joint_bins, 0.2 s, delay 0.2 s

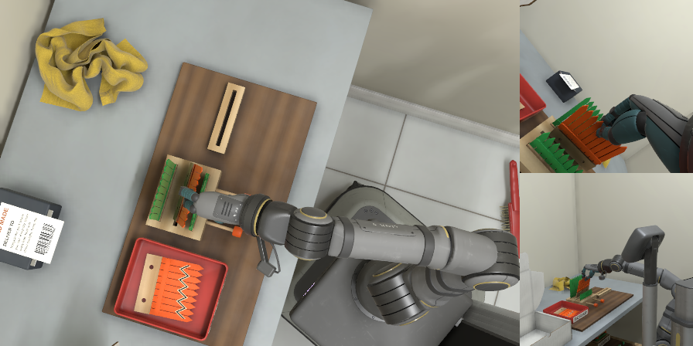R joints -68 -33 -34 105 -41 36 18, 457 119 147, 52 12 -85, 77 38 52, 0, tips 13 36 104, 18 45 106, 4 46 105. Torso joints 179. Camera 334 93 1268, 6 -7 -100, -76 -65 0

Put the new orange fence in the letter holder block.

128 128 129 128 128 128 129 0 128 128 128 128 128 128 128 128 128 128
